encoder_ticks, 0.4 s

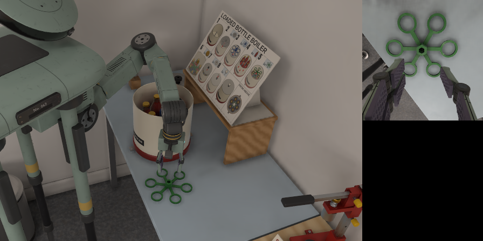R joints -4 107 82 135 73 84 20, 362 -302 861, 0 1 -100, 49 -87 0, 55. Torso joints 610. Base. Camera -390 -830 1810, 65 43 -63, 59 -81 6
2000,3260,2982,3584,2875,3005,2270,55,610,0,0,2048

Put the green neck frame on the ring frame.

2003,3253,3002,3592,2898,2991,2261,55,610,0,0,2048
